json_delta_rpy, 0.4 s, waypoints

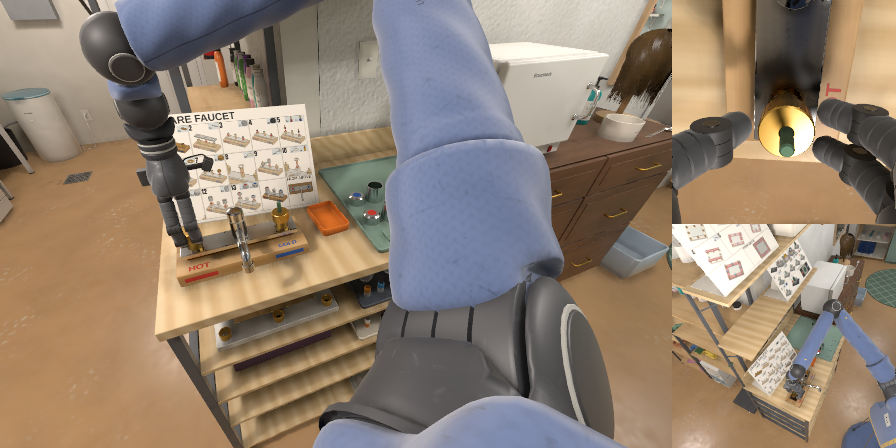R 661 -326 111, 0 0 -100, -84 55 0, 46, tips 0 -35 176, 15 34 178, -15 33 178. Base. Head -56 37. Camera 104 -78 522, 44 -66 -61, -83 -56 0

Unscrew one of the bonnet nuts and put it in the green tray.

{"arm": {"position": {"x": -1.0, "y": 0.1, "z": -0.8}, "rotation": {"roll": 0.2, "pitch": 0.2, "yaw": -45.3}, "thumb": {"thumb_x": 0.0, "thumb_y": 0.3, "thumb_z": -0.1}, "index": {"index_x": 0.0, "index_y": 0.2, "index_z": 0.0}, "middle": {"middle_x": 0.0, "middle_y": -0.1, "middle_z": 0.1}}}
